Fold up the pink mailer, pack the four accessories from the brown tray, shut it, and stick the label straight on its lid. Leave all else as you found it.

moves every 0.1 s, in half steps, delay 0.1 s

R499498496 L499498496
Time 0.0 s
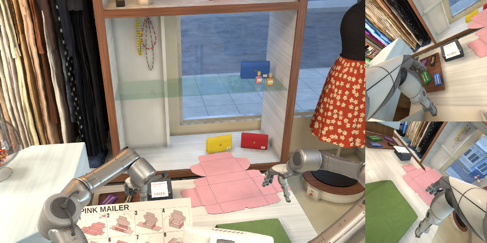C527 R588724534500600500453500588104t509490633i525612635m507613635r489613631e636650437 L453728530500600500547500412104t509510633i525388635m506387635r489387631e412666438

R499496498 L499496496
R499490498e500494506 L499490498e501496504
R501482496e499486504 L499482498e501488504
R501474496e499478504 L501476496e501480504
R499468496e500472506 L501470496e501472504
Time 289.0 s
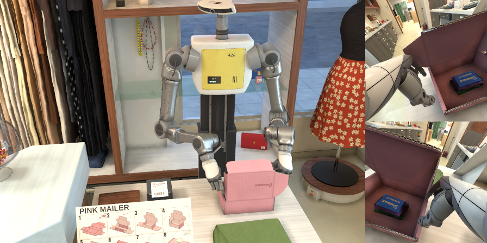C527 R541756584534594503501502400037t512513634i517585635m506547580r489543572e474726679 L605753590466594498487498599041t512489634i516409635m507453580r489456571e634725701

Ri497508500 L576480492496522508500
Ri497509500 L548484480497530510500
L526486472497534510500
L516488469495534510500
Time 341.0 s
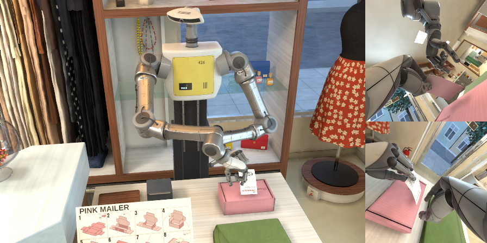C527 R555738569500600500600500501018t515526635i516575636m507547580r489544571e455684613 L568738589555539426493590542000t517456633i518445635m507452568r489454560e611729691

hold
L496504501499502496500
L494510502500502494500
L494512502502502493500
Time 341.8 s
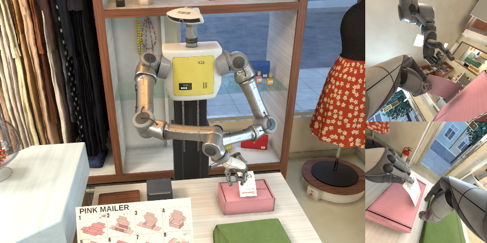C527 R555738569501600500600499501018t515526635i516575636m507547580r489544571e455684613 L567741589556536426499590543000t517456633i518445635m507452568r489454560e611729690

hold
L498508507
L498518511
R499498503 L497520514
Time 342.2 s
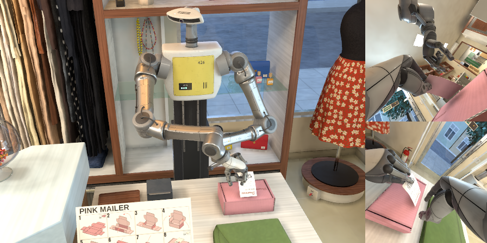C527 R555738569501600500600499501018t515526635i516575636m507547580r489544571e455684613 L567742590556536426499590543000t517456633i518445635m507452568r489454560e610730691

L495520517
L498520518
L497522516502500499500
L497524514e498502501
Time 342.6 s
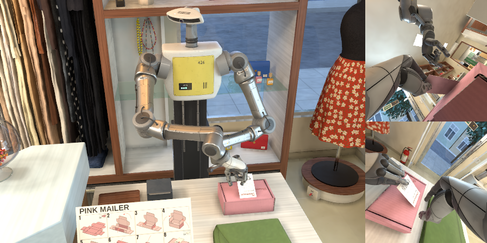C527 R555738569501600500600499501018t515526635i516575636m507547580r489544571e455684613 L567747593556536426499590543000t517456633i518445635m507452568r489454560e609731694

L498524511503500501500
L499524509504500501500
L498524507
L498514505502500499500
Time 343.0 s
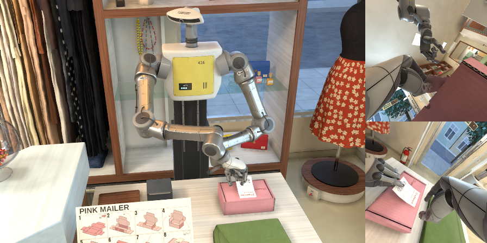C527 R555738569501600500600499501018t515526635i516575636m507547580r489544571e455684613 L567753595556538426499589545000t517456633i518445635m507452568r489454560e609731695

hold
L499498503
hold
R504502505
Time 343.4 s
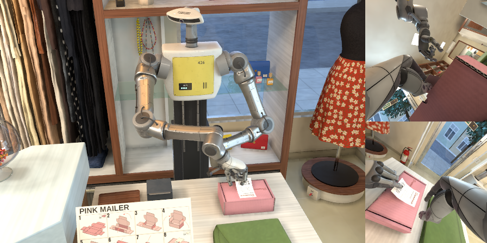C527 R555738569501600500600499501018t515526635i516575636m507547580r489544571e455684613 L566755595556538427499589546000t517456633i518445635m507452568r489454560e608732695

R530516513
R558534524
R566544529
R556546526
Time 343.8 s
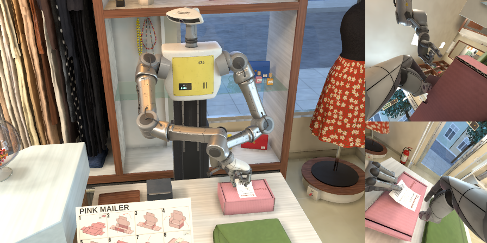C527 R561742572501600501600499501018t515526635i516575636m507547580r489544571e461686614 L566755595556538427499589546000t517456633i518445635m507452568r489454560e608732695

R533550520e540516515
R511550513
R498538507
R498522505 Lt502486495
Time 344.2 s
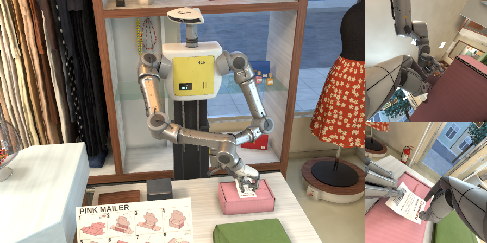C527 R570753575500600500600500501018t515526635i516575636m507547580r489544571e470690617 L567755596556539427499589546000t517456633i518445635m507452568r489454560e608732695

R499512503 Lt502486495
R499508503 Lt502486495
R497510503 Lt501486495
R496514501t500501499 Lt501486495
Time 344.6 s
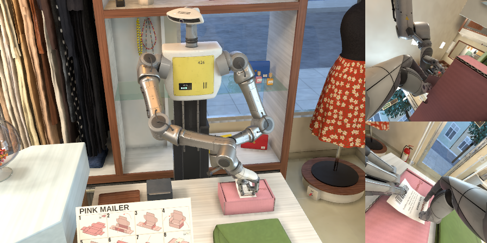C527 R570756576501600500600499501019t514526635i516575636m507547580r489544571e471691618 L567755596556538427499589546000t517456633i518445635m507452568r489454560e608732695

R496516501 Lt501486495
Lt501486495
Rt500503500i500501500 Lt501486494
Lt501486494
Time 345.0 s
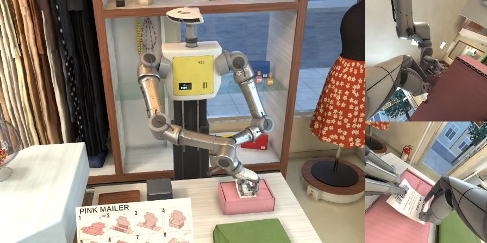C527 R570757576501600500600499501019t514525634i516574635m507547580r489544571e471691618 L566755596556538427499589546000t517456633i518445635m507452568r489454560e608732695

Lt501485494
Rt500504500i500497500 Lt501485495
Rt501507499i501492499m500500498r500500498 Lt501489496i502511495
Rt501512498i502488498m500500496r500500497 Lt500496499i500504499
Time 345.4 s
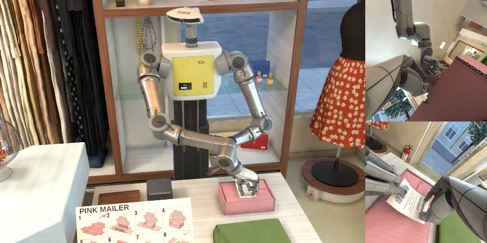C527 R570757576501600500600499501019t514525634i516574635m507547580r489544571e472691618 L566755596556538427499589546000t517456633i518445635m507452568r489454560e608732695

Rt501511498i501490498r500500497 Lt500501500i500499500
Rt500508499i500497499m500500497r500500497
Rt500499501i499510502m500500502r500499503 Lt500501500
Rt500498501i499510502 Li500499500
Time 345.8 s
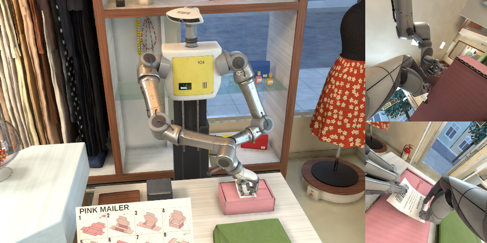C527 R569757576500600500600500501011t515528633i517565634m507547576r489544568e472691618 L566755596556538427499589546000t517458634i518444635m507452568r489454560e608732695

Rr500500503 Lt500503499i500497500
Ri499507501m500500502 Lt499508500i499491500m500500502r500501503
Rt500499500i499507501 Lt498513500i498488500m500503505r500502506
R498500501500500500500i499508501 Lt498513500m500501507r500502508
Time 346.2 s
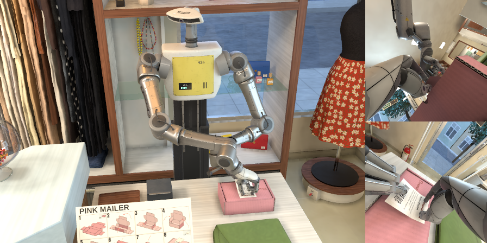C527 R570757576500600500600500501016t515527634i517570635m507547579r489543571e472691618 L566755596556538427499589546000t517461633i518441635m507452569r489454561e608732695

Rt500499501i498508502 Lt498512500m500500504r500502507
Lt498512501i500498501m500500502r500501505
R499500503i498505501 Lt498512501m500500502
Rt500501499 Lt498512502
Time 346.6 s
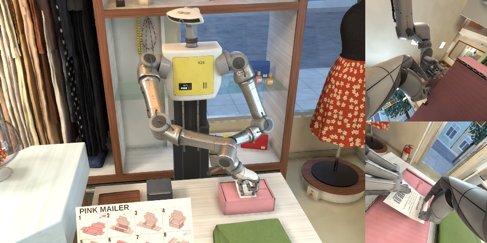C527 R570756576500600500600500501019t514526635i516575636m507547580r489543571e472691618 L566754595556539427499589546009t516467632i516431635m507453575r489457570e608732695

Lt498513502m500500502
Lm499500502
Lt498512502m499500502
R498508501i500503500 L502510506m500500502
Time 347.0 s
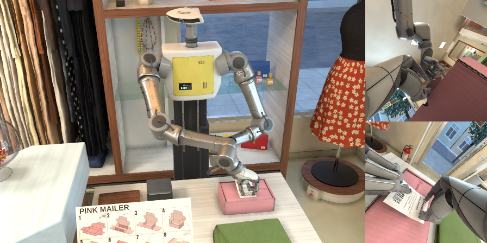C527 R570756576500600500600500501018t515527634i516576636m507547580r489543571e472691618 L566754595556539427499589546011t515469633i517430636m507454577r489457571e608732695

R497516503i500502500 L503512508t498512501m500500502r500500501
R497518503500502500500 L503510503506500500500t498513501m500499502
L504506499517500500500t498514501
R496518501501500502500t500500501 L503502497523500500500t497515501
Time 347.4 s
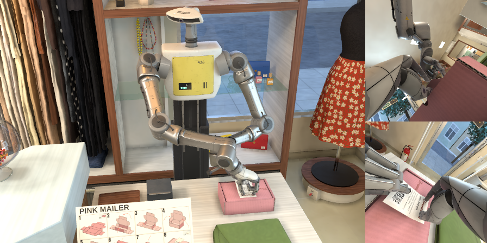C527 R570757576501600499600499501018t515527634i516576635m507547580r489543571e472691619 L566754596556541428498588548010t515468634i517431636m507453579r489457571e608732695

Ri500502500 L503498497523500500500
L502496495523502500500
Ri500501501 L502496495524502502500
Rt500498501i500500501 L503498497524500502500t498509501
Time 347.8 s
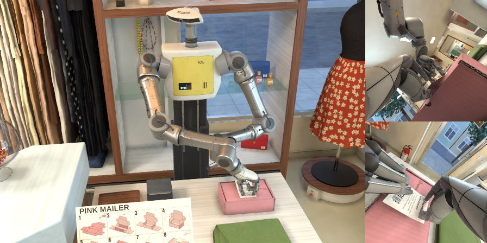C527 R570757576501600500600499501018t515528634i516577635m507547580r489543571e472691619 L566754595555553436498578563015t515473634i517431636m507453580r489457572e611730694

L503498497526500501500
Ri501500501 L501498496526500501500t499506501
L500498494524500502500t499504501e506490475
R494518502 L500498494525500504500t500502501
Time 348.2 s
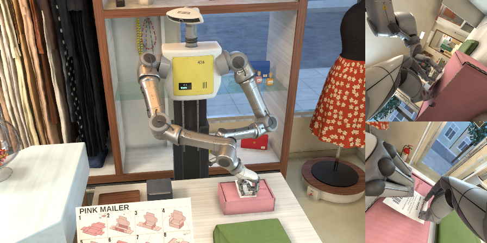C527 R570756576501600500600499501018t515527634i516575636m507547580r489543571e472691619 L567754594554565447497565576019t514477635i517431636m507453580r489457572e613729691

L502498493525500504500t500500501
L501498496518500502500t500498500
Ri500500499 Lt501496500
Rt500498500 Lt501493499
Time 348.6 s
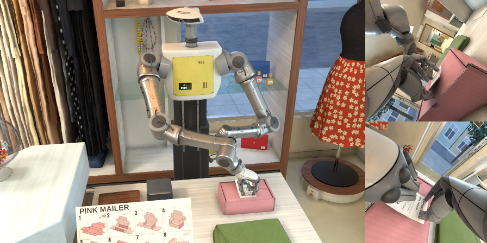C527 R570756576501600500600499501018t515527634i516575636m507547580r489543571e472691619 L567754593553574458496551586019t514477636i517431636m507453580r489457572e614727687

Lt501493499
Ri500499500
hold
Ri501498501 L498500501
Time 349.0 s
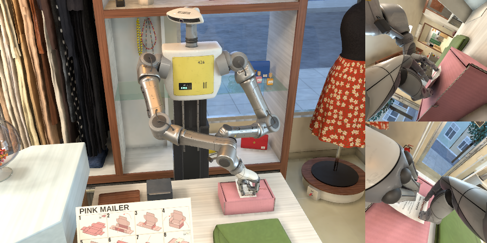C527 R570757576500600500600500501018t515527634i516576635m507547580r489543571e472691619 L567754593553574458496551586012t515470635i517431636m507453580r489457572e614727686

Lt500499500
hold
L499500498
Rt500499501
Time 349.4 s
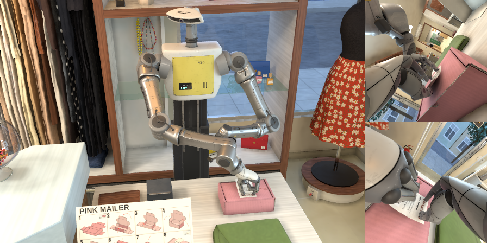C527 R570757576501600500600499501018t515526634i516575636m507547580r489543571e472691619 L567754593553574458496551586011t515469635i517431636m507453580r489457572e614727686

hold
L499500503
L499500509
L498500513
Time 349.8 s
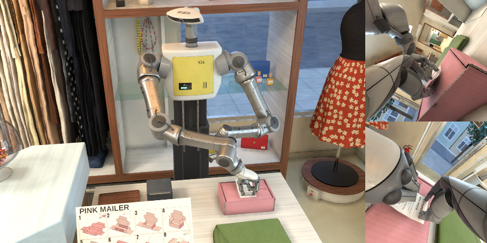C527 R570756576501600500600499501018t515527634i516575636m507547580r489543571e472691619 L567754593553574458496551586011t515469635i517431636m507453580r489457572e613727686

Ri500498500 L497500516
L497498516
L497498516
Rt500498500 L498498518
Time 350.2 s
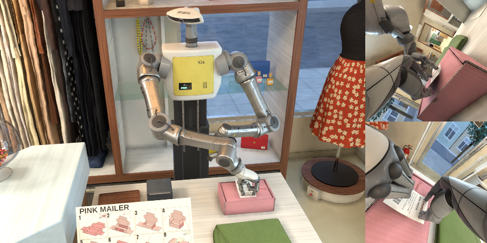C527 R570756576501600500600499501018t515527634i516575636m507547580r489543571e472691619 L566754597553574458496551586011t515469635i517431636m507453580r489457572e614727689

Ri501498499 L496496525
L496494529
L496490531
L498490529
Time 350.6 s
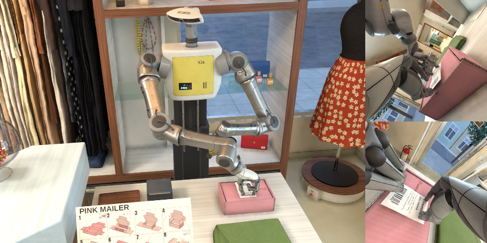C527 R570757576501600500600499501018t515527634i516575635m507547580r489543571e472691619 L566753602553574458496551586011t515469635i517431636m507453580r489457572e615728692

L498496518
hold
hold
R494506502t500498501 L541490508494512500500t500499500
